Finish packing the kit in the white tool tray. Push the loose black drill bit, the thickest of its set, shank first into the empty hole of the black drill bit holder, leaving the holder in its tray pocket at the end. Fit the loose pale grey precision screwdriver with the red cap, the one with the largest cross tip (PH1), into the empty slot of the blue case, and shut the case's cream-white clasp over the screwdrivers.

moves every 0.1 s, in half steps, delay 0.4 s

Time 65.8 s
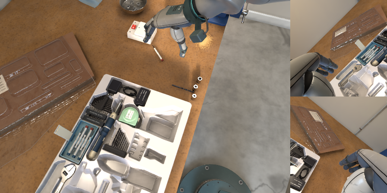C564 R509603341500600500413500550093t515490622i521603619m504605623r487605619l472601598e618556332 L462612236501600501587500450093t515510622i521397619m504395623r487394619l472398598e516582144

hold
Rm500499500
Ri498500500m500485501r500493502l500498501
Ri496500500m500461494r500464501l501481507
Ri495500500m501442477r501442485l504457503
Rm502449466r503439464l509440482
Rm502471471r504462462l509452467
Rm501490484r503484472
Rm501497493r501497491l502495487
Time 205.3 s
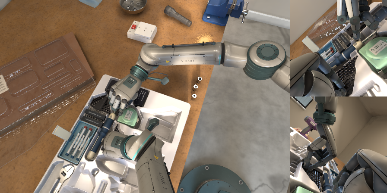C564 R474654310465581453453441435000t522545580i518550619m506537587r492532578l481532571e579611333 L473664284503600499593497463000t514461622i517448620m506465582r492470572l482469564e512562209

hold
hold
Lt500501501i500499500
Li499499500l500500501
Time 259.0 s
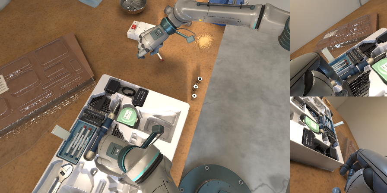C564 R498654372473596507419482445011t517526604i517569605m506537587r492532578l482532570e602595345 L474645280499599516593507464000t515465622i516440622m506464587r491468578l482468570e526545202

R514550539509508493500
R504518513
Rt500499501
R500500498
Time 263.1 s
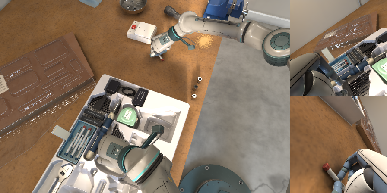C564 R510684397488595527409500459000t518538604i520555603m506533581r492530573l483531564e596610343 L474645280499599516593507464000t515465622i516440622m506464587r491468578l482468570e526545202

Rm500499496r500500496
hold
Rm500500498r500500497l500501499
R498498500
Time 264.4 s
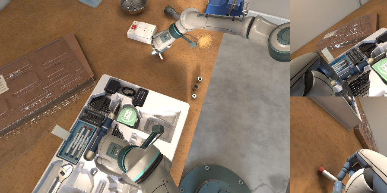C564 R511678396485595527412500453000t518538604i520555603m507532572r492529566l483531558e599606345 L474645280499599516593507464000t515465622i516440622m506464587r491468578l482468570e526545202

R514500462500454500500t501505497i501496497m500500497r500500496l501500498
R516500460500452500500t501506496i501495497m500500496l501500498
R514500460498452498500m500500496r500500496l501500498
R514500460498454498500
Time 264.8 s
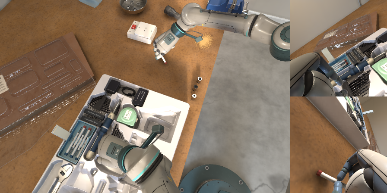C564 R513676388478595521431500427000t518538604i520554603m507533576r492529569l483531561e600606345 L474645280499599516593507464000t515465622i516440622m506464587r491468578l482468570e526545202

R512500459500454500500r500500497
R514500460500452500500
R514500460498452498500
R514500462500452498500
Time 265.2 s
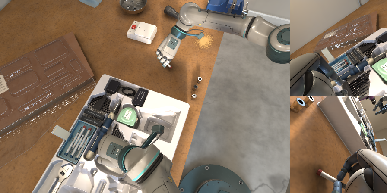C564 R517676379472595512461500408000t519538604i520554603m507533571r492529565l483531558e598607344 L474645280499599516593507464000t515465622i516440622m506464587r491468578l482468570e526545202

R512502459500452498500
R512500459500452498500
R512500459498454498500
R514504464498456500500
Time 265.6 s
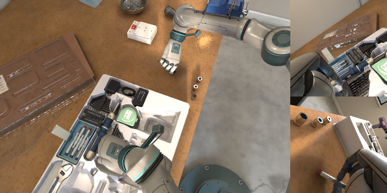C564 R520676370469595501496500400000t519538604i520553603m507533571r492529564l483531557e594608343 L474645280499599516593507464000t515465622i516440622m506464587r491468578l482468570e526545202

R511524471500466500500
R507540481500478498500
R504540490500490498500i500497499m500500499l501500500
R499530496t500504497i500499500m500500501r499500499l500500501
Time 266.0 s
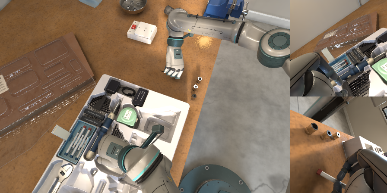C564 R523676362471595490532500405000t519538605i520553603m507533571r492529564l483531557e591608341 L474645280499599516593507464000t515465622i516440622m506464587r491468578l482468570e526545202

R500514500500500500500m500500503r499500501l501500503
Rt500503498i500498499m500500505r499501502l501500504
Rt500504498i500497499
Ri500496498m500500501
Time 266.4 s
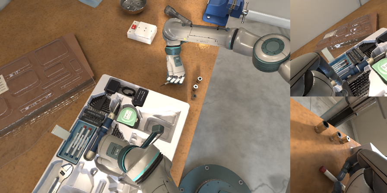C564 R524683358473595487545500411000t518538604i520554603m507533570r492529564l483531557e588611339 L474645280499599516593507464000t515465622i516440622m506464587r491468578l482468570e526545202

Rt500503498i500497498r500500499l500500501
Rt500501499i500499499l500500499
R498500500t500499500i500501500r500500499
Rt500496501i500503501
Rt500494501i500505502
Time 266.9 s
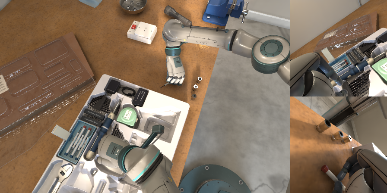C564 R524683358473595486545500411000t518538604i519555603m507533575r492530568l483531560e587612338 L474645280499599516593507464000t515465622i516440622m506464587r491468578l482468570e526545202

Rt500491500i498512502m500501503r500500503l500500506
Rt500494500i498509501m499502508l500501505
Rm499503510r500500503
Rm500501503r499501503l501500505
Rm500501503r499501503l501500505
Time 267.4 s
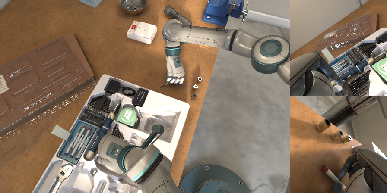C564 R524684358473595486545500411000t518534604i519559604m507533575r492530567l482530559e587612338 L474645280499599516593507464000t515465622i516440622m506464587r491468578l482468570e526545202

Rm500501503r499501503
Rm500501503r500501503
Rm500501503r500501503l500501502
hold
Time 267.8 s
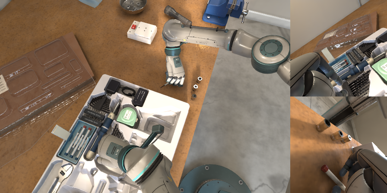C564 R524684358473595486545500411007t518529604i518567605m506535582r492530572l482531565e587612338 L474645280499599516593507464000t515465622i516440622m506464587r491468578l482468570e526545202

Rr500500502l500501502
Lt500501500i500498500
Rl500501502 Lt499510502i499487501
Lt500526503i499472500
Lt500535501i499464497
Lt501532498i501470495
Lt500523497i501483496
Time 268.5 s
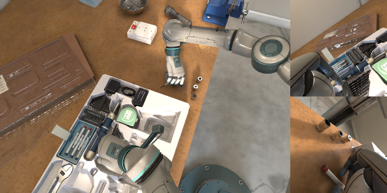C564 R524683358473595486545500411008t518529604i518567605m507536587r492531578l482532570e587612338 L474645280499599516593507464000t515465622i516439622m506464587r491468578l482468570e526545202

hold
hold
hold
R500488500 Lt500488500i499511503
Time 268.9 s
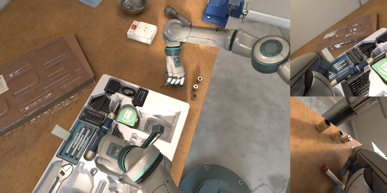C564 R524683358473595486545500411008t518529604i518567605m507536587r492531578l481532571e587612338 L474645280499599516593507464050t515498624i515403621m506464587r491468578l482468570e526545202

R502470500
R506434503500504500500 Li499510502
R513408510498512500500e547452526 L505500507500502500500t500493498i500509496
R527420522496528499500e566462531 L528498543498512500500t500491490i501513484e497506518
